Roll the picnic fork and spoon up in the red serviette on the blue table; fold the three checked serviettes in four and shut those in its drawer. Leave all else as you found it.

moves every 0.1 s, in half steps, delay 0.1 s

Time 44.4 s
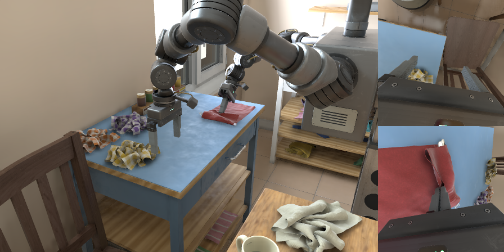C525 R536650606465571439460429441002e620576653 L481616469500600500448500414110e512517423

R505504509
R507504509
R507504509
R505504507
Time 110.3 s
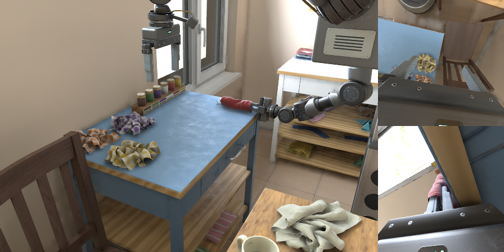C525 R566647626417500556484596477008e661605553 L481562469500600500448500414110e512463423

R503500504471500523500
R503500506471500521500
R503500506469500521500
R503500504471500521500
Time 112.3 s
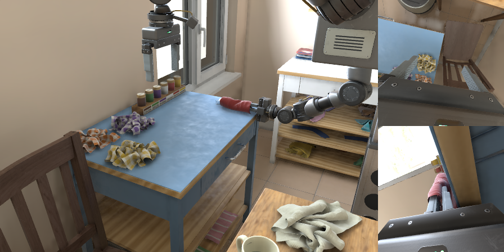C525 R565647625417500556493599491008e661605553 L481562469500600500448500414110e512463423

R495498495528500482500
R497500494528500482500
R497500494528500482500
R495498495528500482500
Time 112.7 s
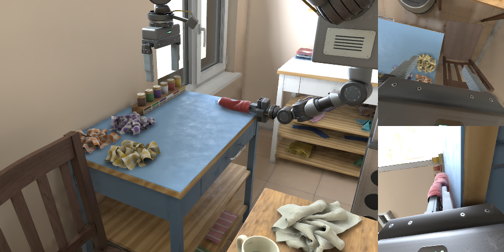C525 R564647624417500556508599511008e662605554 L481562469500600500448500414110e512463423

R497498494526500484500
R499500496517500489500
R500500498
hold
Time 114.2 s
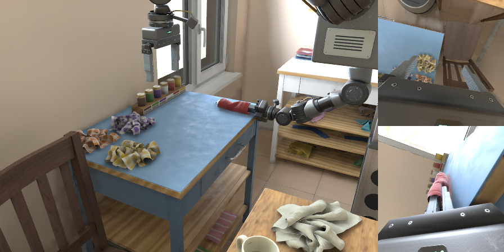C525 R562648622417499556530584545008e663605556 L481562469500600500448500414110e512463423

R495500495529500479500
R495500495528500482500
R497500496517500489500
hold
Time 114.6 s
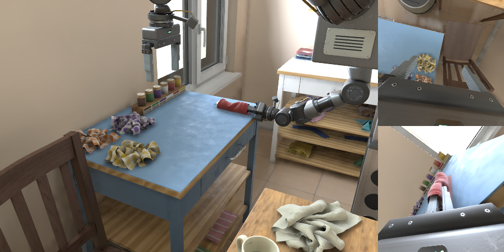C525 R561648621417500556540569560008e663605557 L481562469500600500448500414110e512463423

R500500500
hold
R500500500500500500507
hold
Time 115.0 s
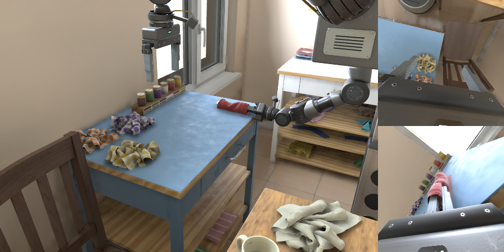C525 R561648620417500556542567561008e663605557 L481562469500600500448500414110e512463423

hold
hold
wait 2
R502500500
R506500497
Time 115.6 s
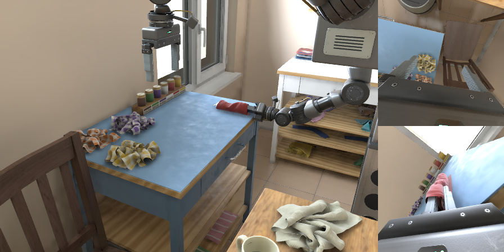C525 R561648620417500556542567561015e663605557 L481562469500600500448500414110e512463423

R507500495
R509500493
R511500492
R511500492
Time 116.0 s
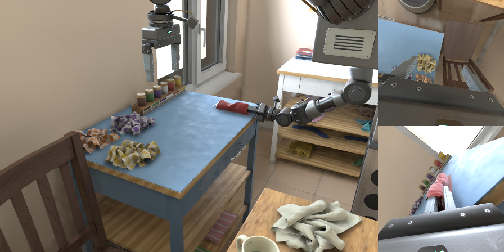C525 R563648619417500556542567561015e665605556 L481562469500600500448500414110e512463423

R509500495
R507500495
R509500495
R509500495
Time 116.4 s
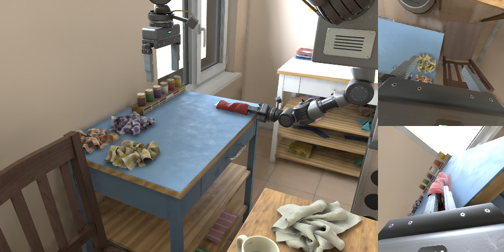C525 R565648618417500556542567561015e666605555 L481562469500600500448500414110e512463423

R509500493
R509500493
R509500495
hold
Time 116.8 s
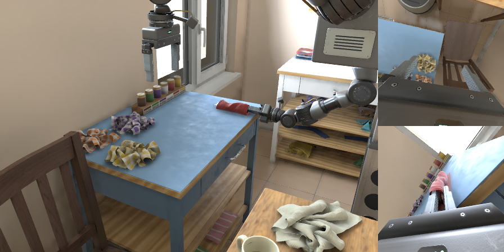C525 R567648616417500556542567561015e668605554 L481562469500600500448500414110e512463423

hold
hold
R506500497
R511500494
R511498492
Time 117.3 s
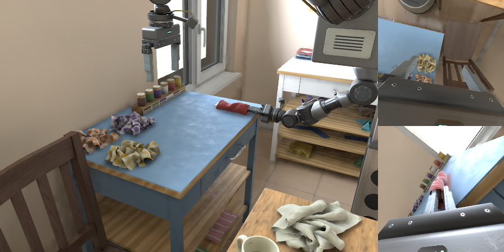C525 R568648616417500556542567561015e669604553 L481563469500600500448500414110e512463423

R511498492
R511500492
R511500492
R511500492
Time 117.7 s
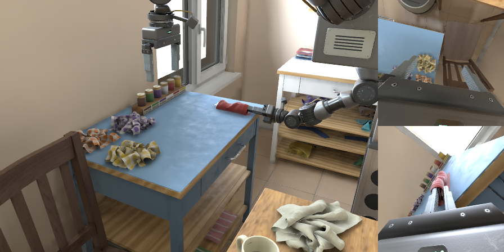C525 R570648614417500556542567561015e671604552 L481562469500600500448500414110e512463423

R511500492
R511500494
R509500495
R509500495
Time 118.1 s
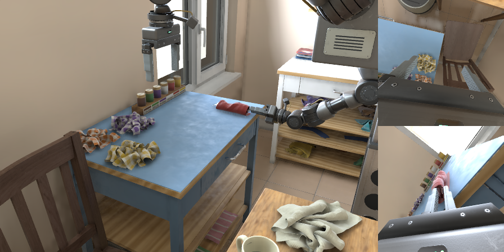C525 R573648613417500556542567561015e673603551 L481562469500600500448500414110e512463423

R511498492500500498500
R519484489498498484500e543488491
R524468484495498470500e564480484
R528460482494498462500
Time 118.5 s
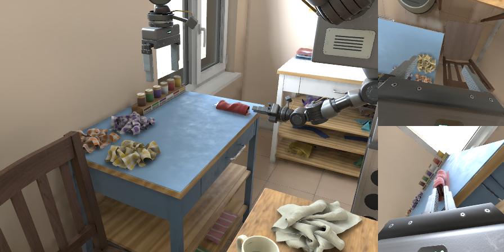C525 R575646611417504556544565561015e678602549 L481563469500600500448500414110e512463423

R528460482494498464500
R517474489497498478500
hold
hold
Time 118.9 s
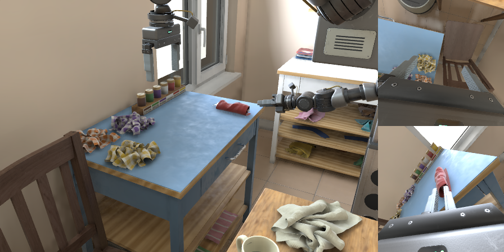C525 R580639608420526554558555560015e689598545 L481562469500600500448500414110e512463423

hold
hold
hold
R487468492499494496500
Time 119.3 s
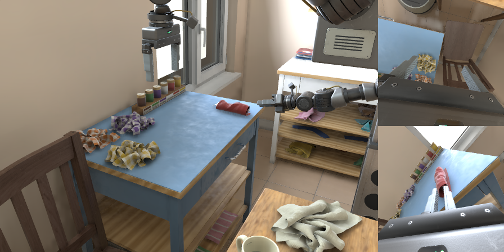C525 R580639608420526554558556560015e689598545 L481562469500600500448500414110e512463423

R473438484497488494500
R467424481495484493500
R469424483497484492500
R467424483497482492500
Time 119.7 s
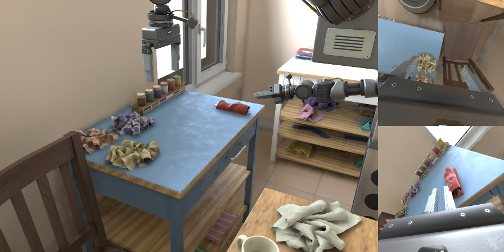C525 R575626605417531546555554563015e690597547 L481562469500600500448500414110e512463423

R467424483497482492500
R467424481497484492500
R469430485497486494500
R480456489497490496500
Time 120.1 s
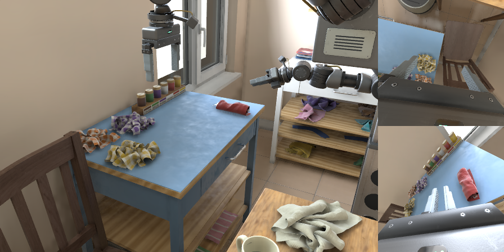C525 R568610601414536535550553569015e688599554 L481562469500600500448500414110e512463423

hold
hold
hold
hold
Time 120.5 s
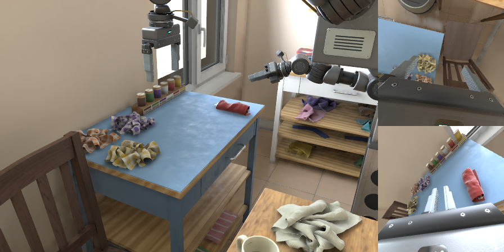C525 R566606600413538532548553570015e686601558 L481562469500600500448500414110e512463423

R498498500500500502500
R489494496501498504500
R478488491501494506500
R467482485503492508500
R456474480505490509500
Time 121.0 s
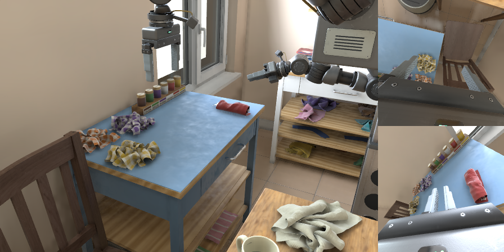C525 R564605599411535530546554571015e685601559 L481562469500600500448500414110e512463423

R445466474506486511500
R438458467506484515500
R431450460509480517500e451512534
R426442453509478519500e444512543
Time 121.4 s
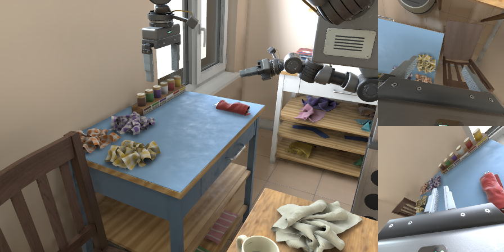C525 R552598593406526523534554577015e677604561 L481562469500600500448500414110e512463423

R421434445512474522500e436510544
R421426435514472524500e428508544
R422420425516470524500e420504547
R424416417516466526500e415498550
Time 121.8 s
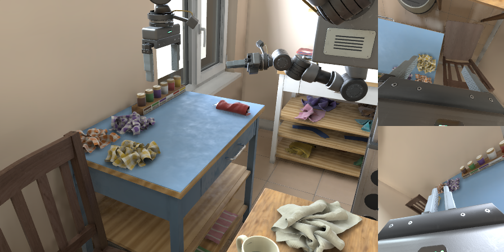C525 R536584582401509507511550586015e663606570 L481562469500600500448500414110e512463423

R429412410518464528500e409490553
R438412402522464527500e406484557
R448414397524462527500e402476560
R459416389526458526500e400468560
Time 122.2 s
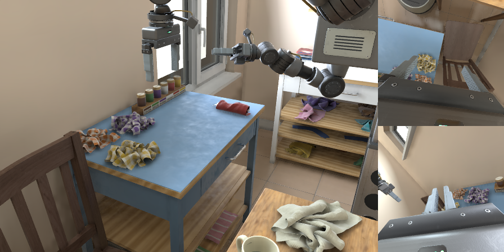C525 R520566563402491482480537591015e643604581 L481562469500600500448500414110e512463423

R468424386530458526500e398458560
R479436388532458523500e398448560
R487446391536458523500e398438560
R496458395538458520500e400428558
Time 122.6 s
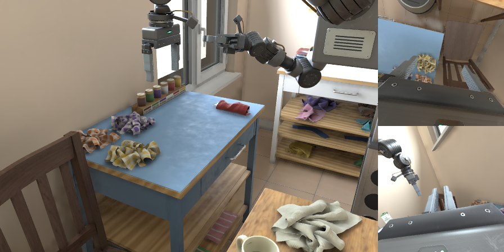C525 R513549539415481451449511585015e622596593 L481562469500600500448500414110e512463423

R503472402539458518500e405420555
R509486414541460516500e409410555
R511502429545462513500e417402551
R512514444546464511500e422394544
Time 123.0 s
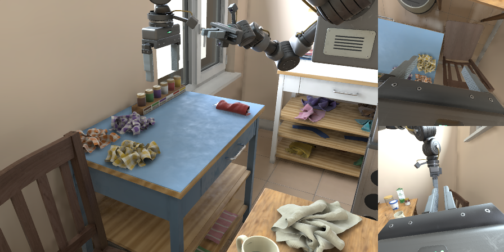C525 R512543520434487426428483568015e601579604 L481562469500600500448500414110e512463423

R517524451543464503500e427388536
R525538452541464490500e429384525
R536550456541464475500e431380511
R541560465543468465500e437380498
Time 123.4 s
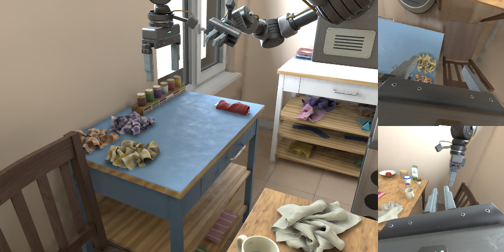C525 R516548506459515410413463533015e586556612 L481563469500600500448500414110e512463423

R542568485545478461500e444380488
R538570508548486460500e451378483
R531568532551494462500e460382480
R524562551553502465500e468384475
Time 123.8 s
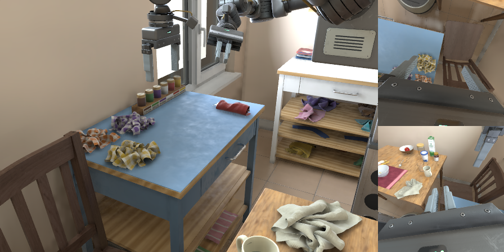C525 R525562502484551416402482508015e574531610 L481563469500600500448500414110e512463423

R516552566552508470500e476392475
R508540580551512474500e485396470
R501530587549516478500e489408469
R496518594548522482500e495410468
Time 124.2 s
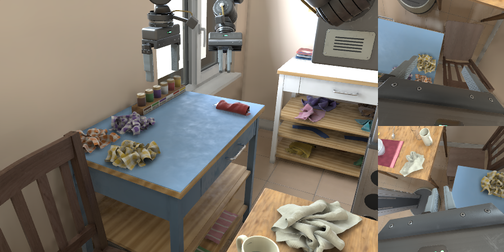C525 R528574516497581442401503510015e569508605 L481562469500600500448500414110e512463423

R497508596544524485500e499418468
R494498592541524488500e504426471
R493490586537524492500e504436471
R494486578534524495500e506444473
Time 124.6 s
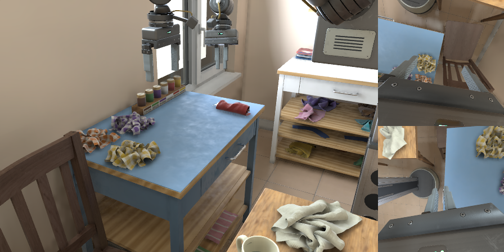C525 R527576536500596471405508529015e569491599 L481562469500600500448500414110e512463423

R493482570528522496500e507450477
R493480560524518496500e507458479
R495482547518514499500e505468483
R498486537514512500500e506476487
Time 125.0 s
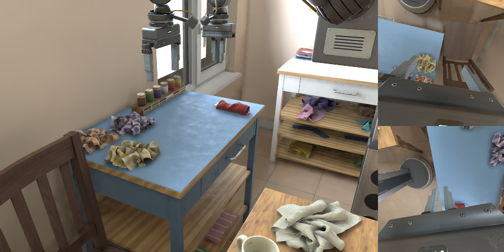C525 R526573551500600492411504545015e570480595 L481562469500600500448500414110e512463423

R500490524510508500500e505482491
R500494512506504499500
R501498504502502500500
hold
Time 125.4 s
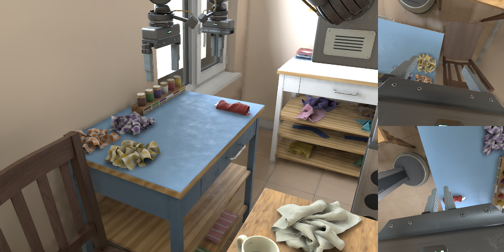C525 R525570557500600500414500551015e571476593 L481562469500600500448500414110e512463423

hold
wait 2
L499498496
L498496488
L497492482502498502500
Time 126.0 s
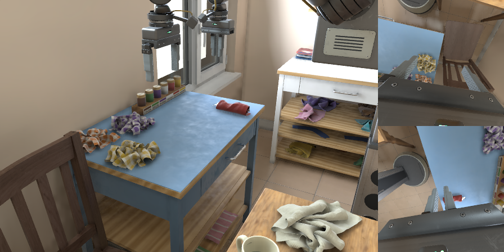C525 R525570557500600500414500552015e571476593 L481562469500600500448500414110e512463423

L494490477
L495490468504498501500e516496471
L494488464504496501500e521494464
L496488460505496503500e524498458
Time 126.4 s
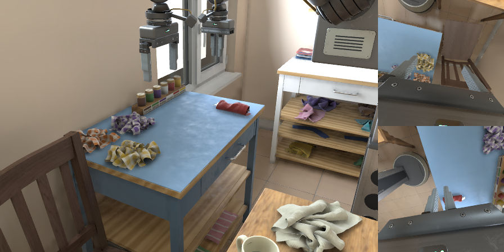C525 R525570557500600500414500552015e571476593 L480561464499600502450501414110e514463417

L497490454507498503500e527502453
L501490451508498501500
L503492451508498501500
L505498451510498500500e532516442
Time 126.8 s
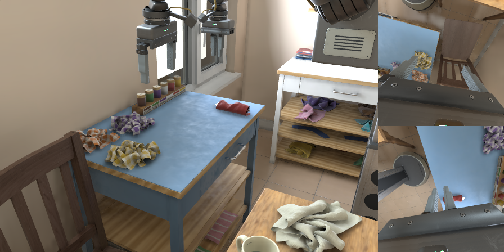C525 R525570557500600500414500552015e571476593 L479558454497600507451505413110e520463407

L509502452512498500500e534518444
L513506455512500500500e535526440
L517512463514502500500e533536440
L519518469518504499500e533546440
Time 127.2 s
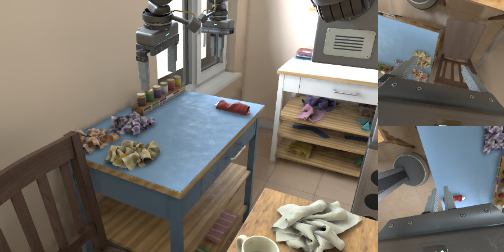C525 R525570557500600500414500552015e571476593 L481558444497599516452513413110e527468394

L521526479520506497500e530552445
L523530490520508497500
L525534502522510499500
L527538518524514498500e518574459
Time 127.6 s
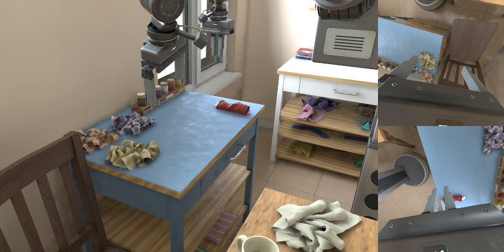C525 R525570557500600500414500552015e571476593 L485564439500595530449526418110e534479382

L529540532526518498500e509584468
L529540546526522500500e501586480
L528536560527526502500e492586489
L528532577529530502500e482588499
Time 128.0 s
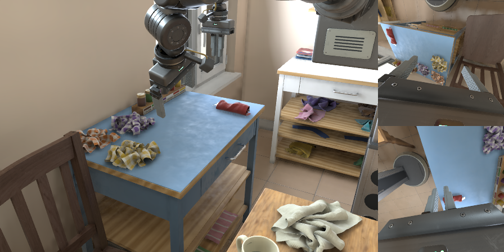C525 R525570557500600500414500552015e571476593 L491572445505588548439540432110e536496375

L528526589529532504500
L531520596527536506500e467580521
L532512602528538508500e459572533
L533504608526542508500e452558546
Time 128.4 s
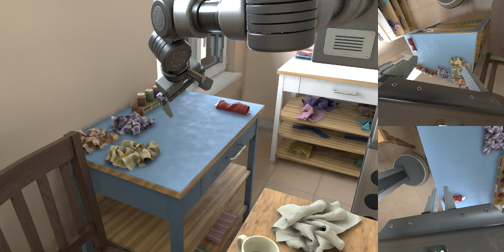C525 R525570557500600500414500552015e571476593 L497578463516577562424550458110e531515377

L535498606522542511500e446550555
L535494608520542511500e443540563
L536496604516542512500e438526572
L535496596512538510500e435512579
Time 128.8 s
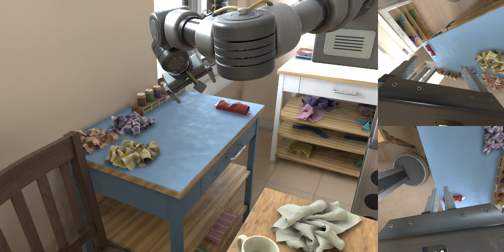C525 R525570557500600500414500552015e571476593 L505579486532567567413549493110e520526389

L534498588506536511500e440502582
L530502578500534512500e442488586
L525506569494530513500e445474589
L519506560490528516500e451462589
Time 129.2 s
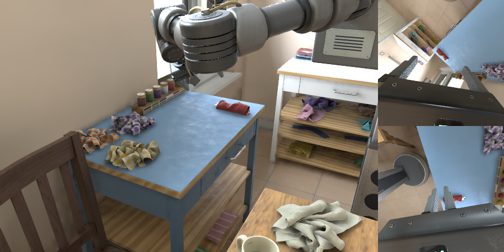C525 R525570557500600500414500552015e571476593 L512578506544567559411541521110e506527407

L514506548487526518500e457450588
L506506538485524521500e463442585
L496504529483522523500e474436581
L491502520481522523500e478432578
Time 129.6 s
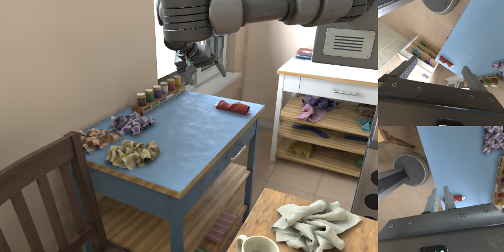C525 R525570557500600500414500552015e571476593 L515580516546576546412533534110e497517426

L484498513482520525500e487428573
L475494508482516525500e494426566
L470492501482514527500e502424562
L465490495482512527500e506426554
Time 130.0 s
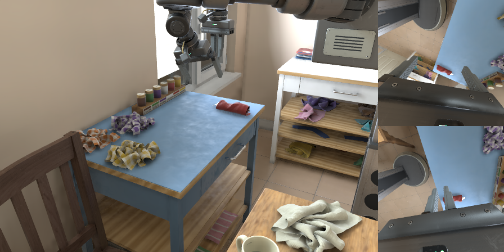C525 R525570557500600500414500552015e571476593 L511580520536590527413522544110e494502441

L462486492484510525500e509436547
L462482490485508523500e512440541
L462482488485506523500e516440538
L464480487487504520500e517446534
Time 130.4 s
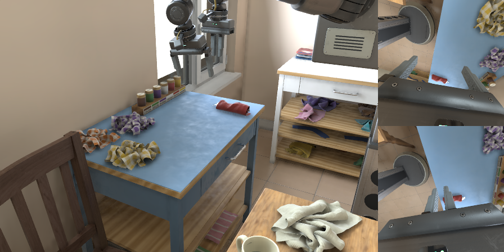C525 R525570557500600500414500552015e571476593 L503577518520597513414511549110e496487452

L466478489489504518500e516454528
L470480490490504516500e514462524
L474484490492502513500e513468518
L478486491494500511500e510476515
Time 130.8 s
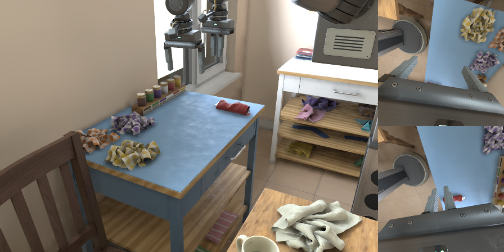C525 R525570557500600500414500552015e571476593 L495573516507600504414504551110e499477457

L485490494495500509500e508484511
L491492497
L498496498498500502500
hold
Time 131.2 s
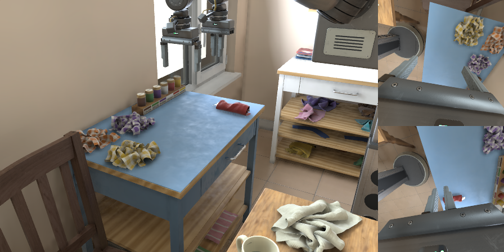C525 R525570557500600500414500552015e571476593 L492570515500600500414500551110e501473459

L500500500
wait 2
B500500503
B500500511
B500500521
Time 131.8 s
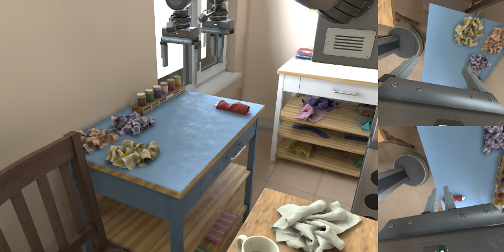C525 R525570557500600500414500551015e571476593 L492570514500600500414500551110e501473459

B500500530
L499500494 B500500538
R499500496 B500500546
B500500553
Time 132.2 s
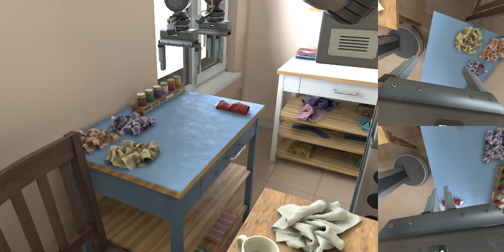C525 R521570548500600500410500544015e563476587 L491570502500600500410500544110e505473448

B500500560
R500498498 B500500566
L502500498 B500500572
B500500575
